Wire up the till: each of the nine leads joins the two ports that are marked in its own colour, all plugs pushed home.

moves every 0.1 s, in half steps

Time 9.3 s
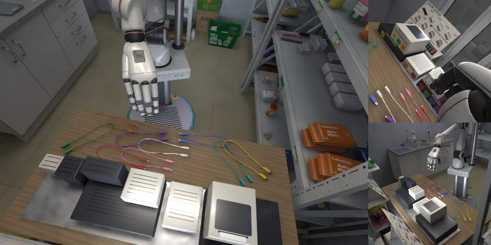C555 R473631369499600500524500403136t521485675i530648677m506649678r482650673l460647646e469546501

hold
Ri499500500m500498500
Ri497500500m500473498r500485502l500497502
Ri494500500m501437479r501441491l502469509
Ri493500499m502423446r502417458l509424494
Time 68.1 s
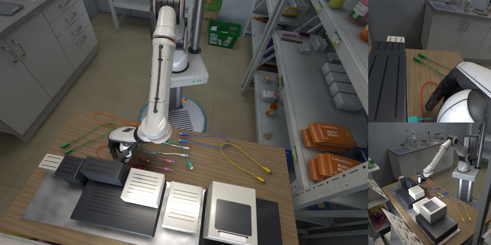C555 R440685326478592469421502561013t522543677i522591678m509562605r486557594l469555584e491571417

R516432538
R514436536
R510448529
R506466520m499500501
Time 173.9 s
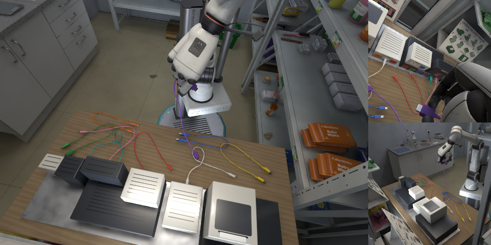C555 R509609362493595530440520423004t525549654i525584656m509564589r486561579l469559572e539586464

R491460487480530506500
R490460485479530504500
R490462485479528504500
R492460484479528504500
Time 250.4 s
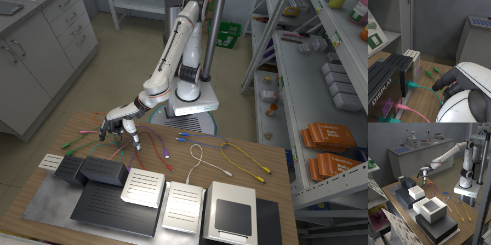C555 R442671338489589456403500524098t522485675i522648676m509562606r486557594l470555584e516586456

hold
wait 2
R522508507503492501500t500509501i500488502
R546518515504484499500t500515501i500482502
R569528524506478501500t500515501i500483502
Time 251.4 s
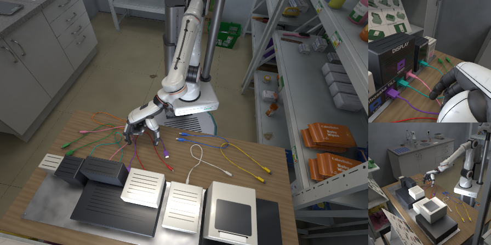C555 R462680344498591459400497499063t521508677i521621678m509562606r486557594l470555584e520587471

R587538526506464498500t500510499i500488491
R584540525506466498500t500509495i501488483
R578544523506468498500t500509489i502489482
R554544517508478497500t501509483i502490488
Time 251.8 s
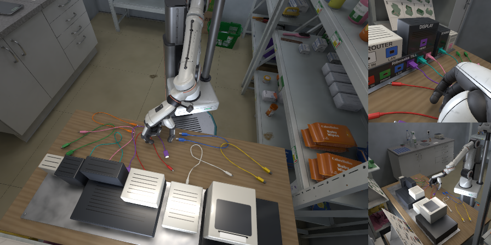C555 R484690351508593464404497472037t521524671i522602661m509562606r486557594l470555584e520589481

R526538507509490496500t500504490i502491495
R508524502508496497500t501505489i500497499
R502508499t502509494i501497500
Rt500501501i500499500
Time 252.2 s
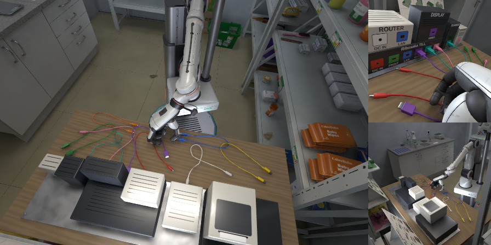C555 R487695352510594469406500467025t523532656i524595656m509562606r486557594l470555584e519588479

Rt500502502i501495498m500500498r500500498l500500498
Rt500501498i500499500m500500499r500500501l500500501
Rm500500501r500500501l500500501
Rm500500501r500500501
Rt501505499
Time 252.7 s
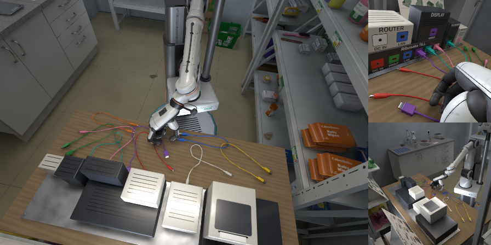C555 R487695352511594469406500467021t523536655i524593656m509562605r486557594l470555585e520588479

Rt501504499i500497499m500500499r500500499l500500499
Rt501503500i500499500m500500501l501500500
Rt500502499i500498499m500501500l500500499
Rt501506498i501495498m500500496r500501496l500501497
Rt500499500i500499500m500501500r500501500l500500501
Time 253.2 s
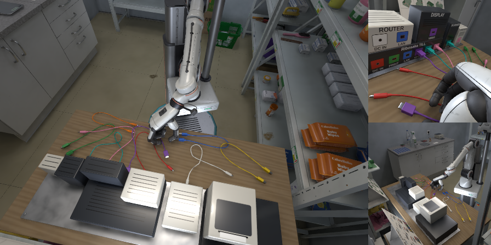C555 R487695352511594469406500467014t524541653i525591655m509562604r486557593l470556583e520588479

Rt500499501i500502501m500500502r500500501l501500501
Rm500500503
hold
hold
hold
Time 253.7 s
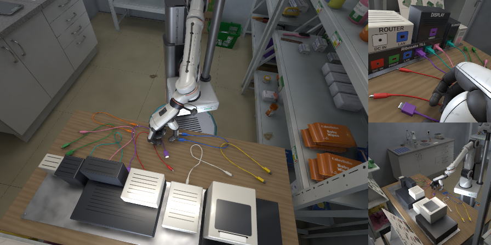C555 R487695352511594469406500467016t524540654i525593656m509562606r486557593l470556584e520588479

R503502483497500499500
R505506465494500499500
R506516455494500499500
R507524457494500499500
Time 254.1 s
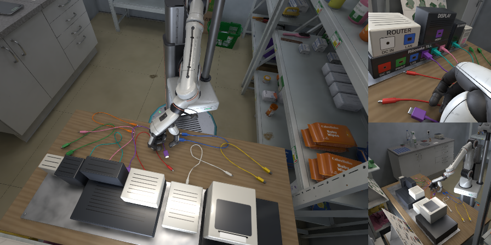C555 R488697344512593466406500467016t524540654i525593656m509562606r486557593l470556584e519587472

R506530472494500499500
R502532489496500498500
R500524500496500498500
R499512503
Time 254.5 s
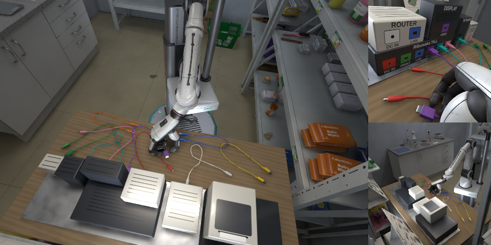C555 R489703342513592464406500467016t524540654i525593656m509562606r486557593l470556584e518586465

R499504503
R500502500
hold
hold
Rt500504501i500498501
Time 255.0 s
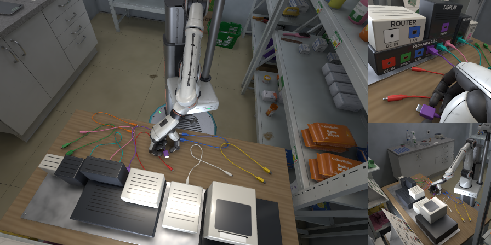C555 R489704342513592464406500467015t524540654i525593656m509562606r486557593l470556584e518586465

Rt500506501i500496501
Ri500495500
Rt500503500i500495500
Ri501495500
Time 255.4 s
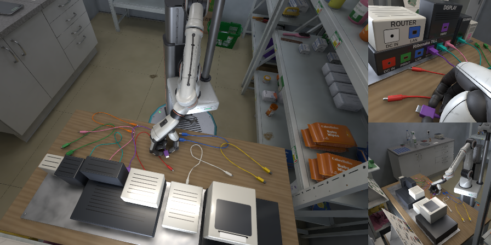C555 R489704342513592464406500467008t525546655i525588657m509562605r486557593l470556584e518586465

Rt500501500i501495500
Rt500499499i500498499
Rt500505497i500494497m500500497r500500497l500500498
Rt501511495i502489494m500499495r500500496l500500496
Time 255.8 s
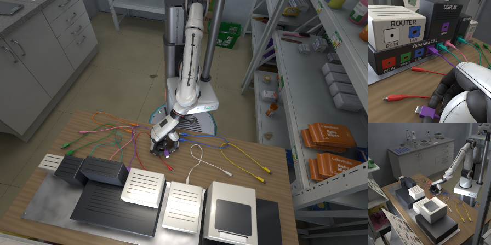C555 R489704342513592464406500467005t525546653i525584656m509562604r486557592l470556583e518586464

Rt501511496i502490495r500500496l501500496
Rt500506499i501494498m500500495r500500496l501501496
Rm500500495r500500496l501501496
Rr500501496
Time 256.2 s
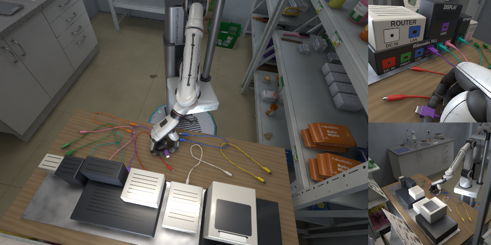C555 R489704342513592464406500467004t525547654i525584656m509561597r486557586l470557578e518586464

Rt500508498i501492497m500500496r500501496l500501497
Rt501509497i502490496m500500496r500501496l500501497
R498496501t501513495i502487494m500500496r499501496l500501497
R498476501t502521490i504480489m500501497r499502498l500501498
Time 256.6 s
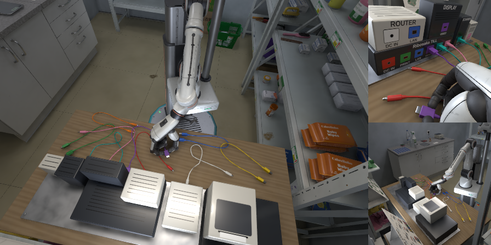C555 R489703342513592464406500467004t524547654i525584656m509561592r486558582l470558574e518586465

R494452499500502500500t502519492i504482491m500501497r499502498l500501498
R472438497500508500500t502514494i503486493m500501497r500502498l500501498
R443438495502516499500m500502498r500502498
R422450492501524497500r500502498
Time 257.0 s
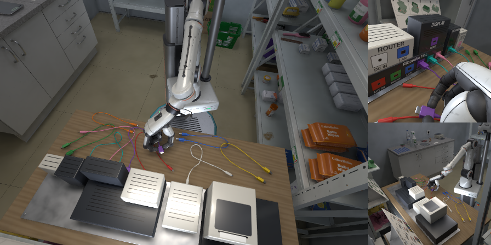C555 R480690341510592463403501475005t524548654i526584657m509563589r486561580l469559572e519587469

R411462490499530498500t502515494i502485492
R410470491499534498500t502518492i502482490
R410472491500536500500t502520490i503480488
R408474489500536500500t503523489i505477487
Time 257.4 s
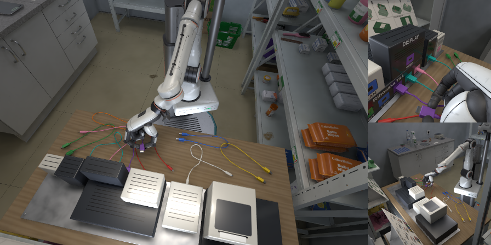C555 R461684339503592461400503499005t524548654i525584657m509564589r486561579l469559572e518586462

R406474486500536500500t503526487i505475485
R407474483500532500500t504527486i506474484
R414478476500528500500
R440486468498518501500
